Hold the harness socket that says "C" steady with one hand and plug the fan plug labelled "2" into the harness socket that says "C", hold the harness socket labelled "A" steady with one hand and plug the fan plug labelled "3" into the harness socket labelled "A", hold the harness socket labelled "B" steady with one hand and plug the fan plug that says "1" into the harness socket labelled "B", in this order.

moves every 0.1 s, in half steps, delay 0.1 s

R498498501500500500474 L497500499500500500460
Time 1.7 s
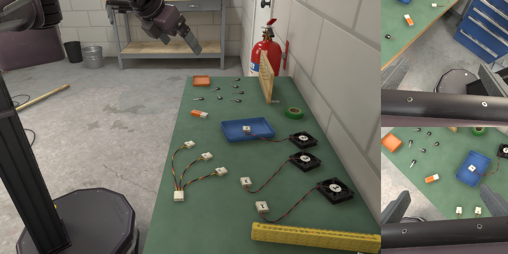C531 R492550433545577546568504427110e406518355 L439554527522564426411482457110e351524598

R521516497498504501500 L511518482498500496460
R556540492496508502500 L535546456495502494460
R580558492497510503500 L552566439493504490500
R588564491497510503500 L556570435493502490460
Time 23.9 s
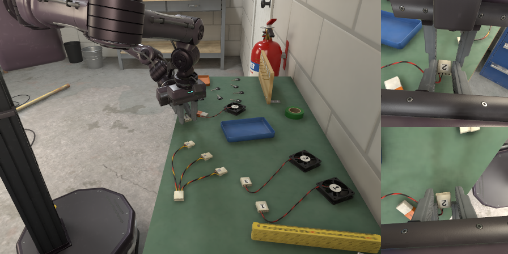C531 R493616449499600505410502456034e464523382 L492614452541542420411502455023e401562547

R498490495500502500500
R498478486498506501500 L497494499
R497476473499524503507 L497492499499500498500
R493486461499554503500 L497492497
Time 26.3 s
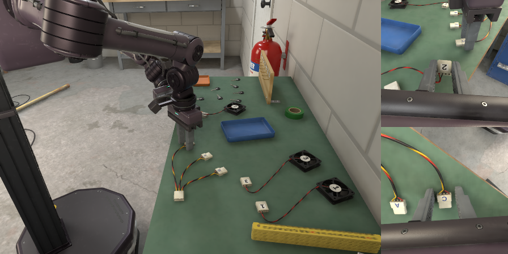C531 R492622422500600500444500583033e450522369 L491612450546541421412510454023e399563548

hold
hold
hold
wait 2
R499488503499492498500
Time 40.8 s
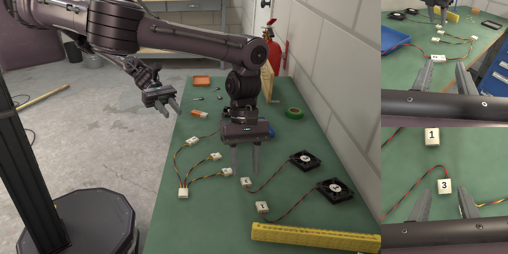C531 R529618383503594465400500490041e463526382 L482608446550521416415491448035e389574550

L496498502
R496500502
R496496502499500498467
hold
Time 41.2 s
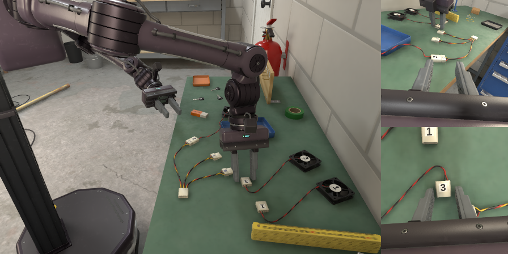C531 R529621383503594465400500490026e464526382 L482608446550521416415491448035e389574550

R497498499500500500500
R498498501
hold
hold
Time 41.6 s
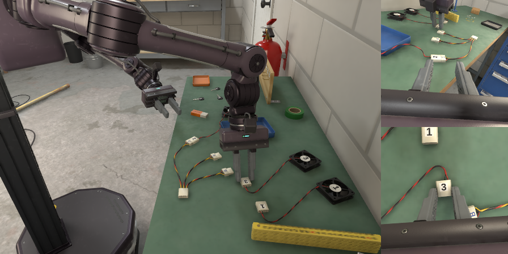C531 R529621382504594465400500490023e464526382 L482608446550521416415491448035e389574550

hold
hold
R496496500
hold
R496496500
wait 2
R492470506501496502500
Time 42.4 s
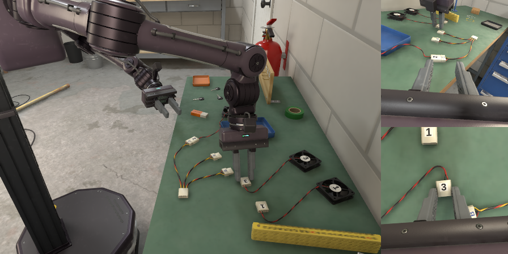C531 R529621382504594465400500490023e463526382 L482608446550521416415491448035e389574550

R489448514501490506500
R482458519505474515500
R478478525507458525500e510488508
R474488529510444531500e515478518 Le503500497
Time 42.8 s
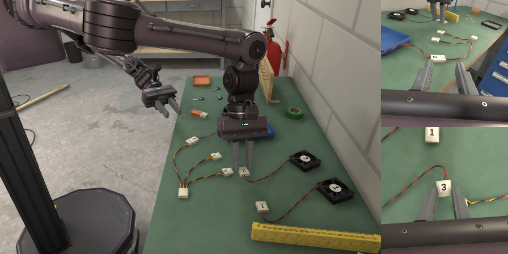C531 R527613385502594467402495480023e462524380 L482608446550521416415491448035e389574550

R472490535512432536500e518472520 Le501500497
R469492538517424538500e518474520 Le501500497
R467494539521420537500e514474522
R464494538522420534500e513480518
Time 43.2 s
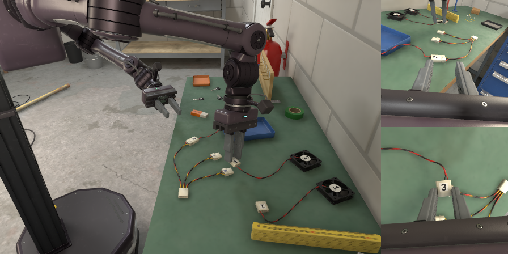C531 R521612392491596475429476434023e465519383 L482608446550521416415491448035e389574550

R464492538523422531500e512486517
R466494537526422528500e508488512
R466496537529420524500e507490510
R467494539529420520500e502492504
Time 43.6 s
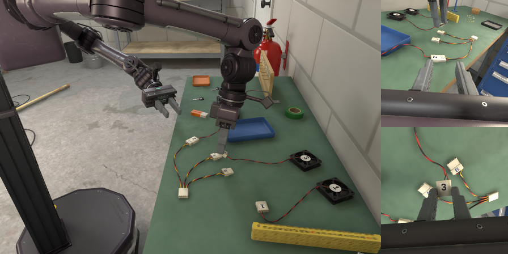C531 R513611402479597484495483402023e466515385 L482608446550521416415491448035e389574550

R465492540529420515500
R464494538530422513500
R466494537529422511500
R467494539529420507500
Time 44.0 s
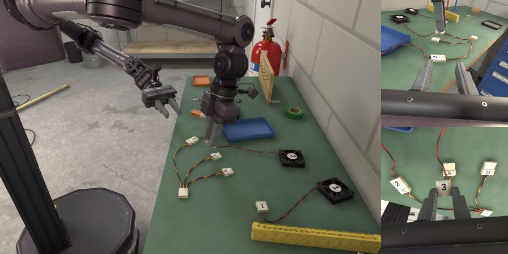C531 R507610409476597491547504412023e465515383 L482608446550521416415491448035e389574550

R467494539528420503500
R467494539529420500500
R467494539528420498500
R468494536526420495500 L498498496
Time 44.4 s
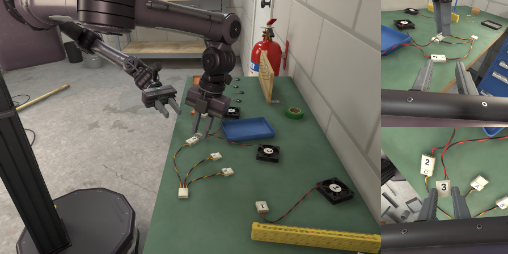C531 R500609419477597498592521467023e460517378 L482608446550521416415491448035e389574550

R469494538525420491500 L502500490
R467494539522420490500 L510504478497502499500
R467494539522418490500 L519508459
R475496531517434490500 L520508456
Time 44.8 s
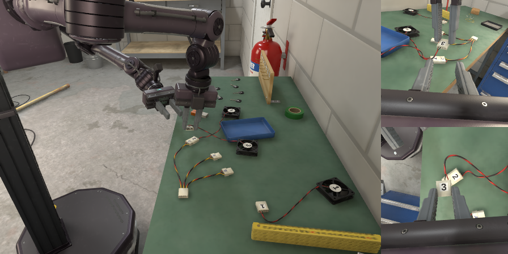C531 R493608428484599503594515531023e456520374 L484609442549520415415491449035e392574544

R486498513509468496500 L509502476
hold
R497496503500500500500
hold
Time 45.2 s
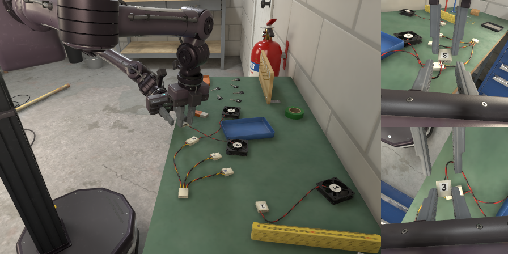C531 R491608430485599506585510552023e455520373 L487610437549520415415491449035e394573541

L498498501
hold
R497500497
hold
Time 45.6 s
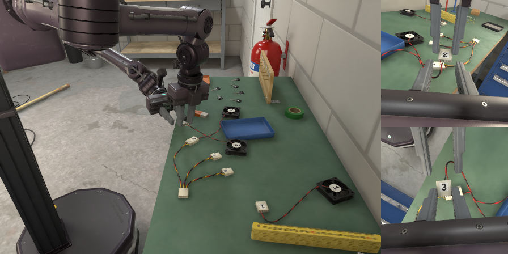C531 R491608431486599506585509552023e455520373 L487610437549520415415491449035e394573541

hold
hold
L503502488501500502497
L509506476500500504500
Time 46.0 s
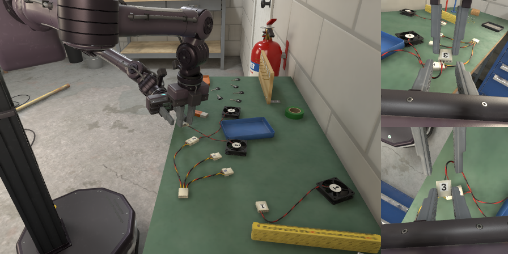C531 R491608431486599506585510551023e455521373 L487610437549521415415490449035e394573539

L509504476
L504502485501500502500
hold
hold
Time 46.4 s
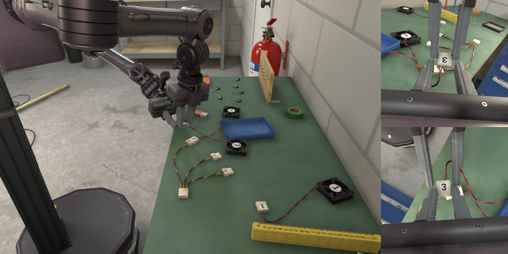C531 R491608430486599506585510551023e455521373 L489611433548521415415489449032e396572535

L497498503500500500468
L498498501
hold
hold
hold
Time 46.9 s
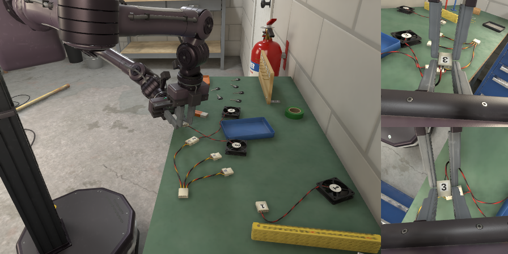C531 R491608431486599506585510551023e455520373 L489611433548522415415489449023e396572535

hold
hold
hold
L496496500
hold
hold
hold
R498498501499500498512
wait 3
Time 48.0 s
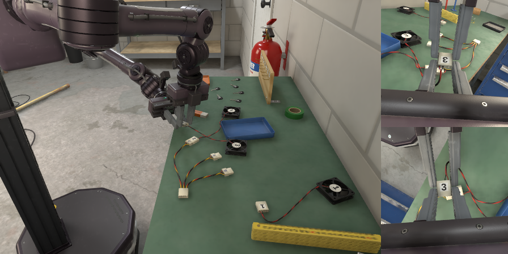C531 R491608431486599505585509552028e455521373 L489611433548521415415489449023e396572535

hold
hold
R499494498500502500500
R503486492501504502500
R506478489499506503500 L496498502
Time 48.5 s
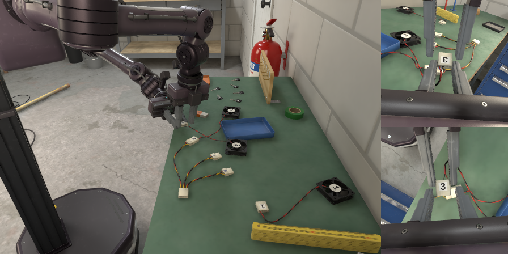C531 R491607430486599506586509551035e455521373 L489611433548522415415489449023e396572535

R506480489496514502506
R508488488494540505500e507486506 L495500502502498499500e504498498
R509494487489568509500 L494500505504494498500e495506502
R513498485485586511500 L491502509506492495500
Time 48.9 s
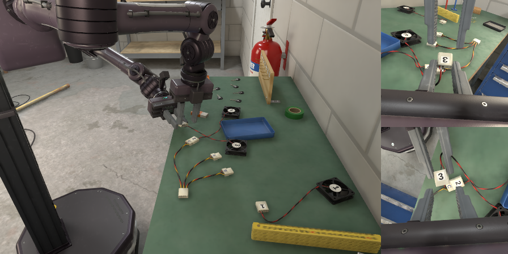C531 R493604428483598506594514531040e455520373 L489611433549522416415490448023e396572536

R506504484483588512500 L489504509508490494500
R507506486482588513500 L489504509508490494500
R507504486481588511500 L489504509509490496500
R508504488481586511500 L491504509511490495500
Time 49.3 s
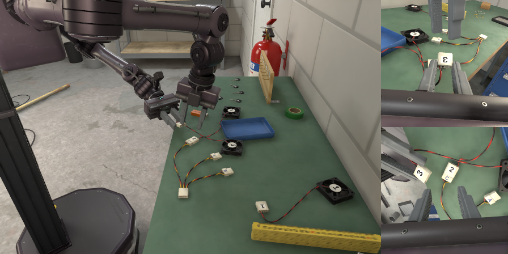C531 R496605424478597506590523463041e457518375 L487612435556525421419496441023e393575539

R508504488480586509500 L491504509508490494500
R509504487477586508500
R509504485477586508500
R507504486478586505500 L498498501500500500500
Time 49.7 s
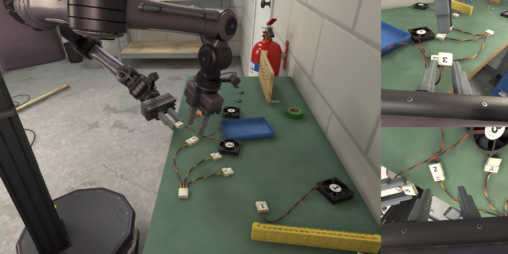C531 R499607421474596506537516409041e459517377 L486613436561527426423501437023e390576540

R508504488478586505500
R507504486476586506500
R509504487476586504500
R508504488477586502500
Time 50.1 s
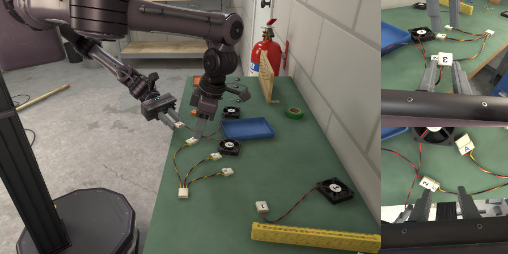C531 R501608418474596507480501402041e459518377 L486613436561528426423501437023e390576540

R508504488478588499500
R509504485478588499500
R509504485479586498500
R509506487480586496500
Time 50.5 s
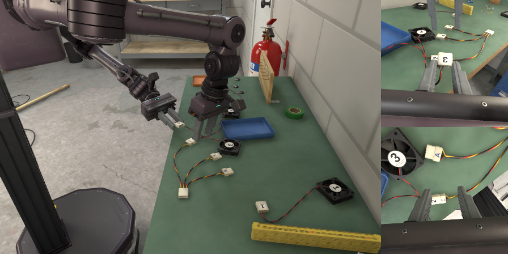C531 R504610415478597506423487438041e458519376 L486613436561528426423501437023e391576540

R508506488482588495500
R508504488484588494500
R509504487486590493500
R509504487487590491500
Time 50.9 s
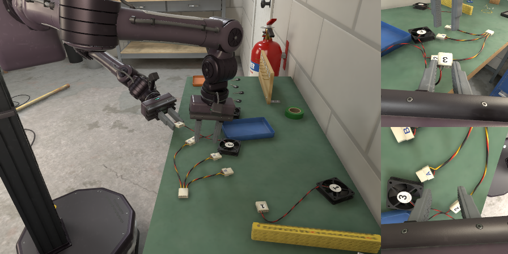C531 R506611412486599506401486502041e455521373 L486613436561528426423501437023e391576540

R509504487489588490500
R509504487491588491500
R509504487493590490500
R509504485497590488500
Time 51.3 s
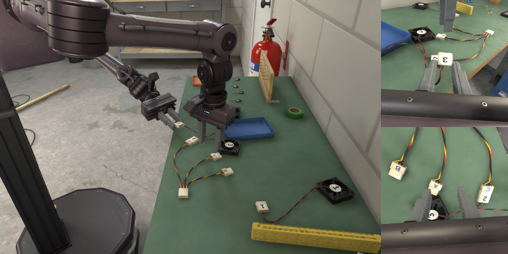C531 R509613409497600504424495565041e451523370 L486613436561528426423501437023e391576540

R506504489499578487500
R502500495499544494500
hold
L496498502
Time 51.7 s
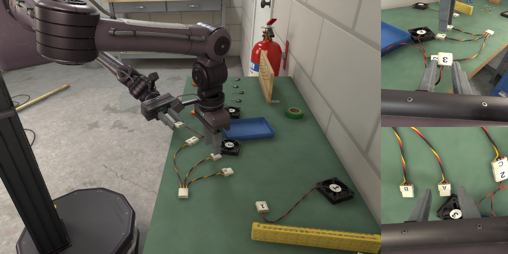C531 R511614407504600502461499592041e448524368 L486613436561528426423501437023e391576540

hold
R496504500500500500492
R493526499
R491540500497500499500
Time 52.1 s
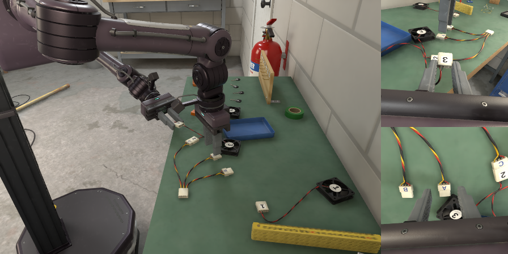C531 R511615407504600502461499592041e448524368 L486613436561528426423501437023e390576540

R494532501
R496518500
hold
hold
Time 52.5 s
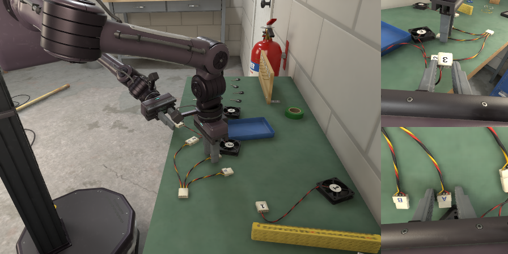C531 R510622407504600501461501592033e449524369 L486613436561528426423501437023e390576540

R498498501500500500468
hold
L498498501
hold
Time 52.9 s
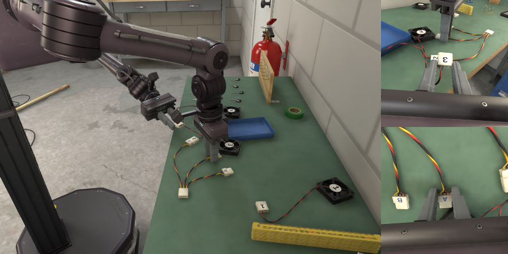C531 R510622407504600501461501592022e450523369 L486613436561528426423501437023e390576540

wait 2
R491478504500496500500
R484458507502486504500
R479462516500464511500
R478478523500440515500
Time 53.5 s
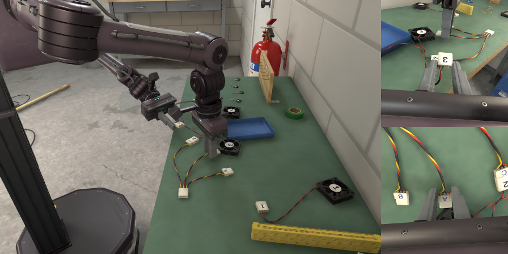C531 R508616408502600502453499588022e449523368 L486613436561528426423501437023e390576540

R477488528501426517500
R478488530503422516500
R476488529505422511500
R476488529507422506500
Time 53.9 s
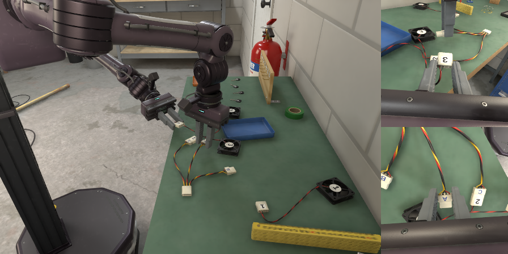C531 R504614414489599501414490549022e455522373 L486613437561528426423501437023e390576540

R474490529504420500500
R476490529504420494500
R477490528501422488500 L500498500
R477490528497422484500 L501498497
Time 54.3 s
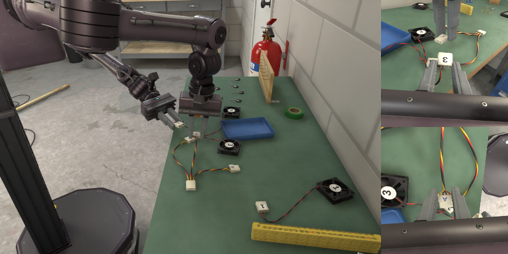C531 R499612419490599498401490497022e455522373 L486613436561528426423501437023e390576540

R478490530494420481500 L501498497
R479490527494426481500 L501498497
R486492517497456488500
R494496505498486496500
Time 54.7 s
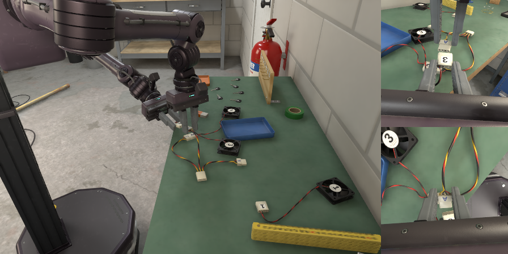C531 R495610426506600492419501442022e453522371 L487613436561528426423501437023e391576539

hold
hold
hold
R496498502
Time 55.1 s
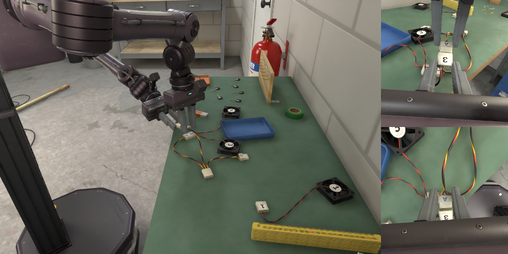C531 R494610426508599492423501436022e453522371 L487613436561528426423501437023e391576539

hold
hold
hold
hold
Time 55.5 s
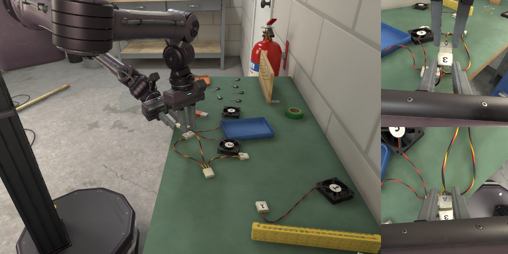C531 R494610426508599492423501437022e453522371 L487613436561528426423501437023e391576539

hold
hold
hold
L497500499
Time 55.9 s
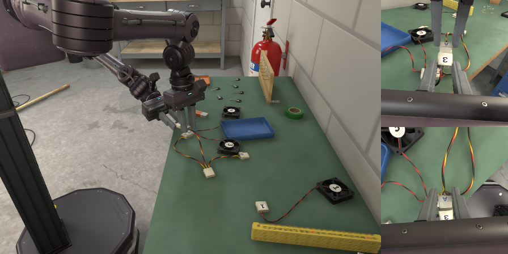C531 R494610426508599492423501437022e453522371 L487613436561528426423501437023e391576539

L497502499497502499500
L497500499496502500500
L499498498
hold
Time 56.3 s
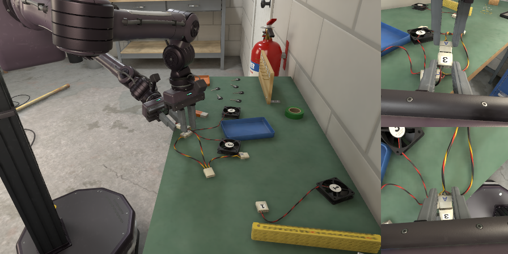C531 R494610426508599492423501437022e453522371 L487614435560526425422500437023e391576539

hold
hold
hold
L498498501
